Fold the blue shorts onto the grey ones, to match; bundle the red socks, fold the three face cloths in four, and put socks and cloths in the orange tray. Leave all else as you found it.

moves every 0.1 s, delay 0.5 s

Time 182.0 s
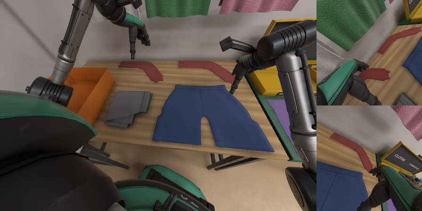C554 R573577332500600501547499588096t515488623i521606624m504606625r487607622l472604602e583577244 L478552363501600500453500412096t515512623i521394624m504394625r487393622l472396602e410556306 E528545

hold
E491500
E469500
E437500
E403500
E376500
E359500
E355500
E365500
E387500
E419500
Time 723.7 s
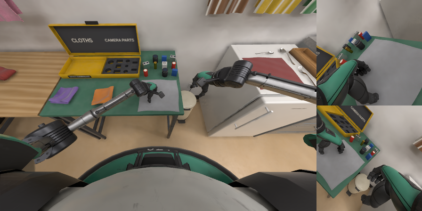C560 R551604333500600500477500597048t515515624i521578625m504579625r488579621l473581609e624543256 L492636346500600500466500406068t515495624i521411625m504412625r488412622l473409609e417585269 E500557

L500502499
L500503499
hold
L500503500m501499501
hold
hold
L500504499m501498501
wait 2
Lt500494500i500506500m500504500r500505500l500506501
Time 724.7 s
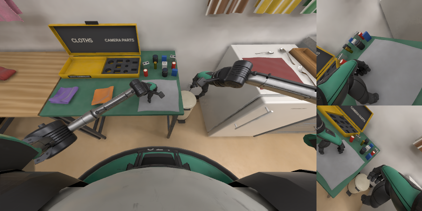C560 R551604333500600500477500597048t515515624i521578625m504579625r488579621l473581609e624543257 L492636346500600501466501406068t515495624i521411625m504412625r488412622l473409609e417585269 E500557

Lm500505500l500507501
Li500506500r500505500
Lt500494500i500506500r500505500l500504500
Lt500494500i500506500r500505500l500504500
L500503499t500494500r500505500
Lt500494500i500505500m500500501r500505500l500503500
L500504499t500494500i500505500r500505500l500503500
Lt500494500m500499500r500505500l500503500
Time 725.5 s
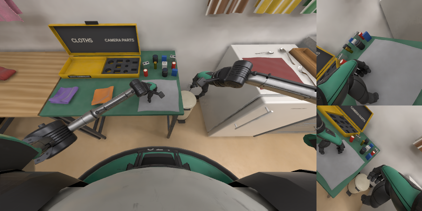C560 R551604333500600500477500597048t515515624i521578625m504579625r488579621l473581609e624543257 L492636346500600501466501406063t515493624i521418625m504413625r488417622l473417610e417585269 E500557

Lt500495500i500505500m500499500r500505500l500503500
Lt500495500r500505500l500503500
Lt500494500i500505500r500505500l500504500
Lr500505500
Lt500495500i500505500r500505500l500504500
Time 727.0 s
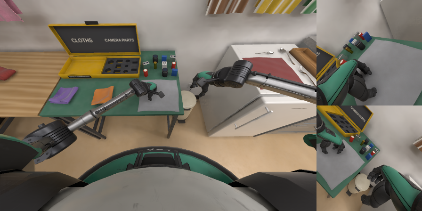C560 R551604333500600500477500597048t515515624i521578625m504579625r488579621l473581609e624543256 L493636346501600501466501406045t515479624i521425626m504413625r488441622l473434610e417585269 E500557

Lt500494500i500505500l500506500
Lt500493499i500507499
Lt500492499i500508499
hold
Li500505500
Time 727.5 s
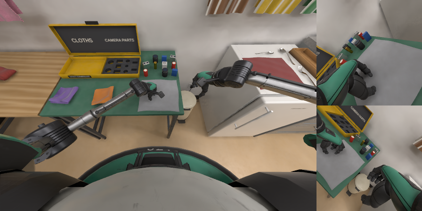C560 R551604333500600500477500597048t515515624i521578625m504579625r488579621l473581609e624543257 L492636346500600500466500406036t515475625i521435626m504413625r488448622l472444610e417585269 E500557

Lt501493499i500504500
L500503501501500500500t501492499i500504500
Li500505500
Lt501491499i500504500
Lt501491499
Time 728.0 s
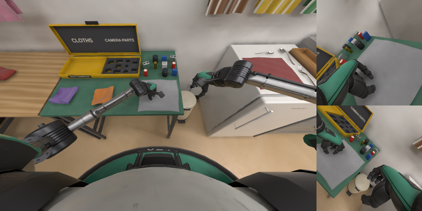C560 R551604333500600500477500597048t515515624i521578625m504579625r488579621l473581609e624543257 L492636346500600500466500406029t514472625i521443625m504413625r488449622l472448610e417585269 E500557

Lt501490499
Lt501489499
Lt501488499
L499503502t501487498
Lt501490498i500501500m500501500r500493500l500495500
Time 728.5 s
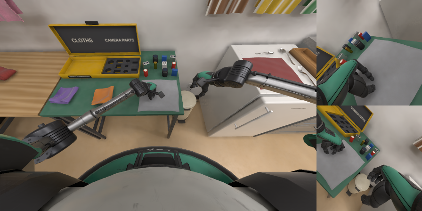C560 R551604333500600500477500597048t515515624i521578625m504579625r488579621l473581609e624543257 L493636345500600500465500406025t514471626i521449625m504413625r488449622l472448610e417585269 E500557

Lt501486496i500503499m500503500r500489500l500489500
Lt501485495i499505498m500504500
Li499505498
hold
Lt502491497
L500502500
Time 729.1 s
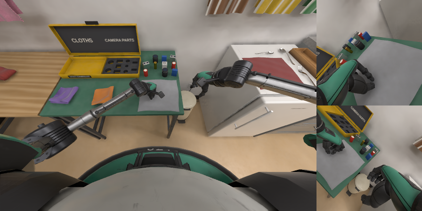C560 R551604333500600500477500597048t515515624i521578625m504579625r488579621l473581609e624543257 L492636345500600500465500406019t514465626i521450626m504414625r488446622l472445610e417585269 E500557

L500503500
hold
hold
L500504500
hold
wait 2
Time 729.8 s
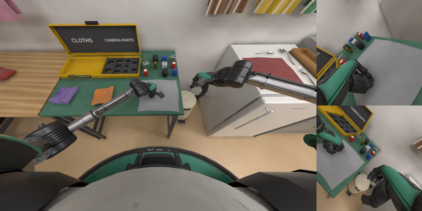C560 R551604333500600500477500597048t515515624i521578625m504579625r488579621l473581609e624543257 L493636346500600501466501406010t514459624i521450625m504417625r488438622l472437610e417585269 E500557

L500503500
hold
hold
hold
L500504500
hold
hold
L500503500
hold
hold
hold
L500504500
hold
hold
hold
L500503500
hold
hold
hold
hold
L500504500
hold
hold
hold
L500503500
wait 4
L500504500
hold
hold
hold
L500503500
hold
hold
R499500501 L500500500t502492498i500504499m500501500l500499500
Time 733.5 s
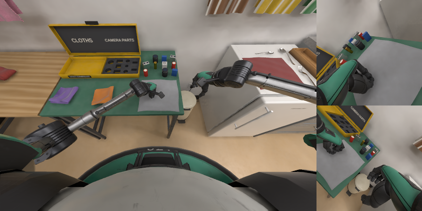C560 R551604333500600500477500597048t515515624i521578625m504579625r488579621l473581609e624543257 L493636346500600501466501406010t514459624i521450625m504417625r488438622l472437610e417585269 E500557

R498500501 L500498500t502501499i500495500m500505500r500497500l500496500
R498500501 L500495501t501512500i500487501m500510500r500493500l500493500
R497500500 L500492501t501518501i501482501m500512500r500492500l500492500
R496501499 L500491500i500484499
R496501499 L500490500i500490499
R495502500 L500490500
R495502501 L499491500
R494502501 L499492500
R493503500501500501500 L498491501
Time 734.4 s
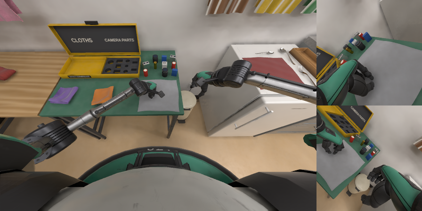C560 R550604333500600500477500597048t515515624i521578625m504579625r488579621l473581609e623544257 L493634345500600501466501406023t515470624i521437627m504428625r488431622l472429610e417585269 E500557

R491504500 L493491501
R489505500500499500500 L486491501500499500500
R487507501 L480491500500498500500
R486509501 L474491501500497500500
R485511500 L468492502500496500500
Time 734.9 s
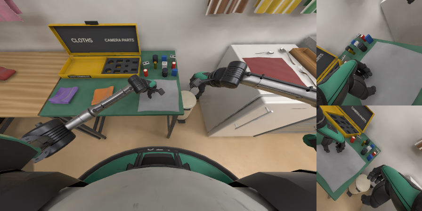C560 R547605333500600500477500597048t515515624i521578625m504579625r488579621l473581609e622546259 L492629345500600501466501406030t515476625i521430626m504430625r488430622l472428610e416584269 E500557

R485511500 L465492502500496500500
R484511501 L462492501500496500500
R484512501 L460493501500496500500
R484512501 L460494502500496500500
R485512501 L462496502500496500500e477484489
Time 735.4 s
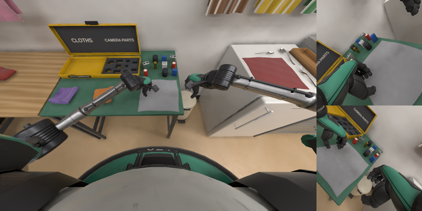C560 R541609334500600500476500597048t515515624i521578625m504579625r488579621l473581609e618550264 L482624346500600501469501405030t515476625i521430626m504430625r488430622l472428610e408581267 E500557

R486511501 L464498501500496500500
R487511501 L466499501500496500500
R489510501 L468500501500497500500
R489510500 L469501501500497500500
R490510500 L469502501500497500500
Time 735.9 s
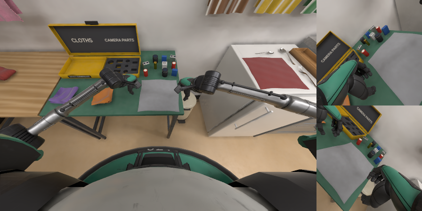C560 R533615334500600500476500597048t515515624i521578625m504579625r488579621l473581609e613557269 L462621347500600501476501403030t515476625i521430626m504430625r488430622l472428610e395574260 E500557

R490510501e492504506 L470503501500498500500
R491509501 L471503501500498500500
R491508501 L472504501500497500500
R492509500 L472505501500497500500
R493508501 L474505500500498500500
